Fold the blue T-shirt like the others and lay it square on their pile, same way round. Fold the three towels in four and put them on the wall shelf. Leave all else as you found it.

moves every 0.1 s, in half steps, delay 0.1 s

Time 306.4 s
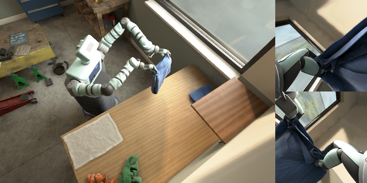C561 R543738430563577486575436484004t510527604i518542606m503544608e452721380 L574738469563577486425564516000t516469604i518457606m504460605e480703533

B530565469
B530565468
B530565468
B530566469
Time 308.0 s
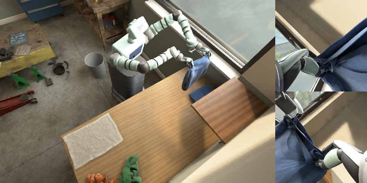C561 R618738445554577466565436460003t509527604i518542605m503544608e515721428 L660738471554577466435564541000t516469604i518457606m504461604e594702563

B513530485
B511525488
B509520491
B507515493
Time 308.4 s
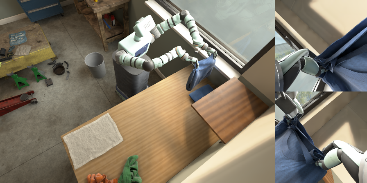C561 R628738445553577463563436457003t509527604i518542605m503544608e524721433 L671738469553577463437564544000t516469604i518457606m504461604e609702564

B504510495
hold
hold
hold
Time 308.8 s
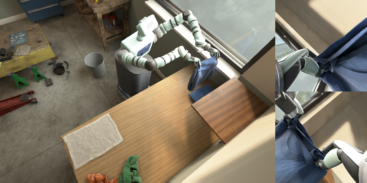C561 R632738445552577462563436456003t509527604i518542605m503544608e527721434 L675738468552577462438564545000t516469604i518457606m504461604e614702565

hold
hold
hold
hold
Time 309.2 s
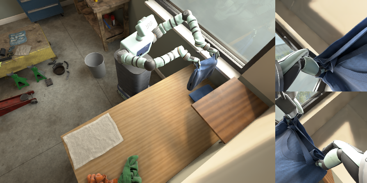C561 R631738445552577462562436456003t509527604i518542605m503544608e527721435 L674738468552577462438564545000t516469604i518457606m504461604e614703565

hold
hold
hold
hold
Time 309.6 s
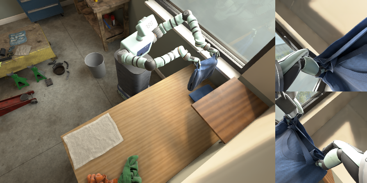C561 R631738445552577462563436456003t509527604i518542605m503544608e527721435 L674738468552577462438564544000t516469604i518457606m504461604e614703565

R498498500
hold
hold
hold
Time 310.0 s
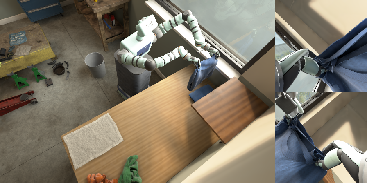C561 R631738445552577462563436456003t509527604i518542605m503544608e528721435 L674738468552577462438564544000t516469604i518456606m504461604e614703565

hold
hold
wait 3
R502510510503500505500 L502510510503500504500e508510500
R508524517508498509500 L506524519506498509500e514520507
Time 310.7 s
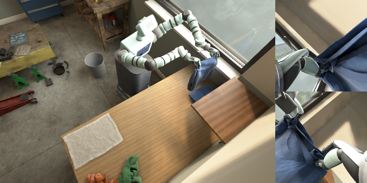C561 R631738445552577462563436456003t509527604i518542605m503544608e528721435 L674738468552577462438564544000t516469604i518456606m504461604e614703565

R512528520508498511500 L509530525509498512500e514524509
R512530518508498511500 L511530522508498511500e514524507
R509530506506498509500 L510530510508498509500e516524497
R507530494506500507500 L507530496506500507500e517522484
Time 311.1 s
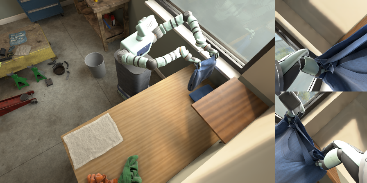C561 R634745449546583468568444453003t509527604i518541605m503544608e531724438 L677745473546582467432557547000t516469604i518457606m504461604e617707568

R507532486505500505500 L507532486503500505500e515520474
R509532482 L509532482503500504500
R508532478503500504500 L510532480503500504500
R507528482503500504500 L509528482
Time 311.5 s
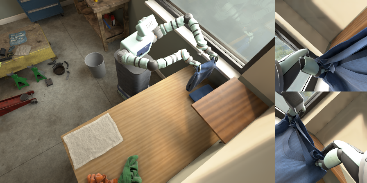C561 R637753447543585470570448451003t509527604i518541605m503544608e533728439 L679753470543586471430552549000t516469604i518457606m504461604e619711564

R502516491 L502516489500500502500
hold
hold
hold
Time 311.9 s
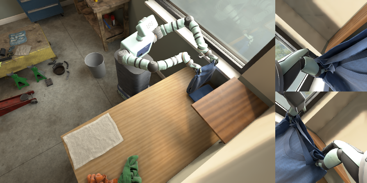C561 R639758444541587472571450451003t509526604i518541605m503544608e534731439 L681758468541587471429550549000t516469604i518457606m504461604e620713560

hold
hold
R495498497
L496496499
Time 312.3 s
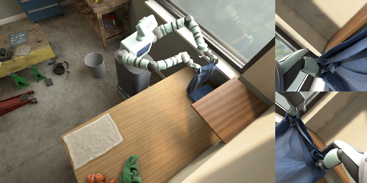C561 R638757444541586471571450451003t509526604i518541605m503544608e534731439 L681757468541587471429550549000t516469604i518457606m504461604e620713560

hold
hold
hold
hold
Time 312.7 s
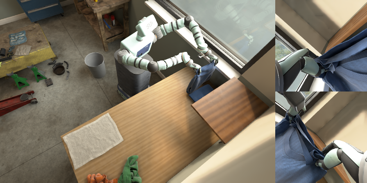C561 R638758444541586471571450451003t509526604i518541605m503544608e534731438 L680757467541587471429550549000t516469604i518457606m504461604e620713560

R496494501 L496494501
hold
Re504508499 L496492501e501510496
R494494499i496471481e505514495 Le502516498
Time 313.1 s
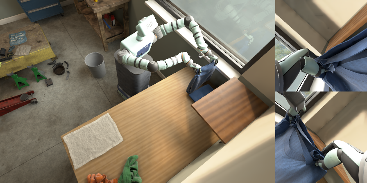C561 R638757444541586471571450451003t509526604i518541605m503544608e534731438 L680757467541587471429550549000t516469604i518457606m504461604e620713560

R496494499e505518495 Le502522500
Re505516495 Le502522502
Rt510546472e507522493 L494492501e502528502
Rm503479487e509524492 L494490501500500498500e502530502
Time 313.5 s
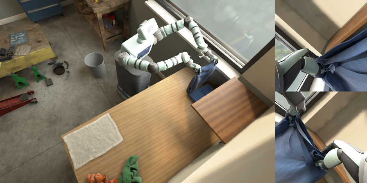C561 R638757444541587472571450451003t509526604i518541605m503544608e535734437 L681757467541587471429550549000t516469604i518457606m504461604e621717561

R494492501i496471481e509528492 Le504534501
Re509526494 Le504534499
Re511528494 Le506538499
Re511530496 Le506540499
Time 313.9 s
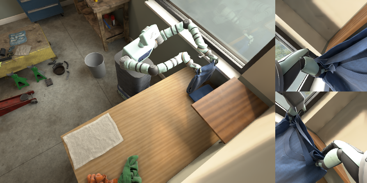C561 R638757444541586472571450451003t508526605i518541605m503544608e536739435 L680757467541586471429550549000t516469604i518457606m504461604e621723562

Re511530496 Le505540497
R494496501e511532496 Le507544496
Re512530498 L496494501e509542494
R496496501e512526498 L496496501e507536493
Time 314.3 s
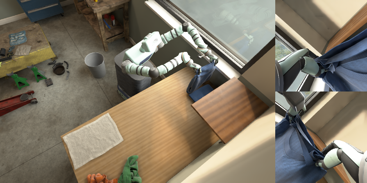C561 R638757444541587472571450451003t508526605i518540605m503544608e538745433 L680757467541586471429550549000t516469604i518457606m504461604e622733563

Re510522500 L496496501e506528491
R496498501e508520498 Le506522491
Re506516499 L496498501
hold
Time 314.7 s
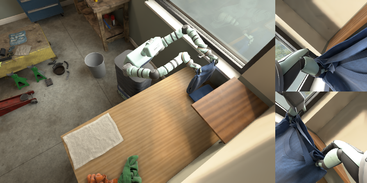C561 R639757444541586472571450451003t508526605i518540605m503544608e539750433 L680757467542586471429551549000t516469604i518457606m504461604e623739563

hold
hold
hold
R496500499 L498498498
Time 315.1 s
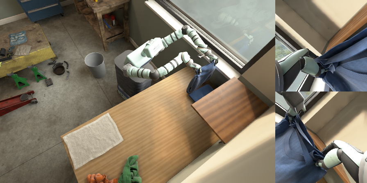C561 R638757444542586471571450451003t508526605i518540605m503544608e539750433 L680757468542586471429551549000t516469604i518457606m504461604e623740563

hold
hold
hold
hold
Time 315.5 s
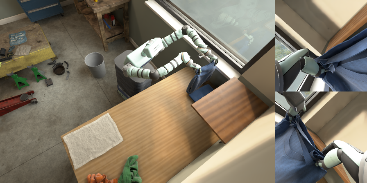C561 R638757444541586471571450451003t508526605i518541605m503544608e539750433 L680757467542586471429551549000t516469604i518457606m504461604e623740563

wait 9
Li495532480
R498502498 L498502498
R502516489 L504514491e513514483
R507528482 L509526484i495532479e520522478
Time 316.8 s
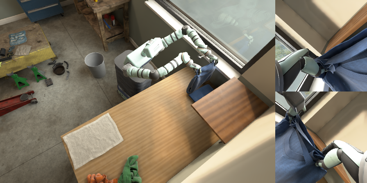C561 R639758443541586471571450451003t508526605i518540605m503544608e540750432 L681758467542586471429551549000t516470604i518457606m504462604e624740563

R510532480500498502500 L512534479502500502500t504458472e519524476
R510530480 L512532479e517522474
R508532480 L510530481
R508530480 L510528481
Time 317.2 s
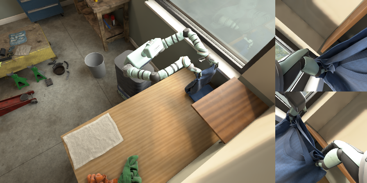C561 R642766439541587472572451451003t508526605i518540605m503544608e540755430 L684766462541587472428549550000t516470604i518457606m504462604e627745559

R510526478 L512526477
R511526473 L513526475
R510526471 L513526473
R513526473 L513524473
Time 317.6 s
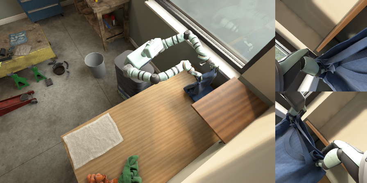C561 R644772434541587472572450451003t508526605i518540605m503544608e541760428 L687772458541587472429549550000t516470604i518457606m504462604e629747554

R513524473 L513524473
R511524473 L513524473
R511524473 L513524473
R511524473 L511524475
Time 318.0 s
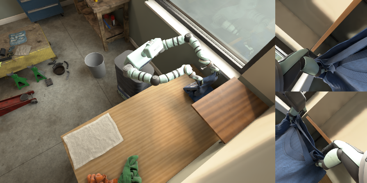C561 R648779427541587472572450451003t508526605i518540605m503544608e543764427 L691779451541587472428549550000t516470604i518457606m504462604e630749546

R510526471 L511524475
R511526473 L513526475
R509526476 L511526475
R508528478500500498500 L510528478498500498500
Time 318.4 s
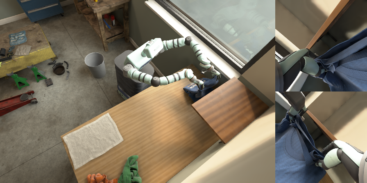C561 R652786421541587472572451451003t508526605i518540605m503544608e544768427 L694786445541587472428549550000t516470604i518457606m504462604e632753540

R506532480497500496500e507520503 L507532482497500496500
R505534485497500496500e504520501 L505534485497500496500
R503534485497500496500e506524501 L505534485497500496500e502522469
R503536483497500496500 L505536485497500496500
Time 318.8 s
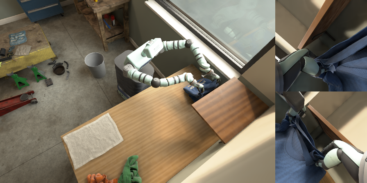C561 R654794417542586471571448452003t508526605i518540605m503544608e545772427 L696794440542586471429551549000t516470604i518457606m504462604e633757535

R503534483499500496500 L505532485499500494500
R503536487499500496500 L503536487499500496500
R502538491497500496500 L502536491
R499538494 L501538494498500498500
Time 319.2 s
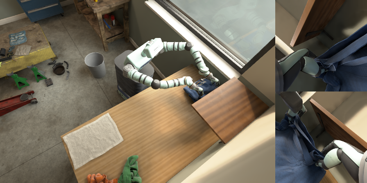C561 R656802413544584469569446452003t508526605i518540605m503544608e545778426 L698802437544584470431554548000t516470604i518457606m504462604e633761530

R497538495 L501538494
R498538492 L501538494500500498500
R498538492500500498500 L499538494
R499534494 L499532494500500498500
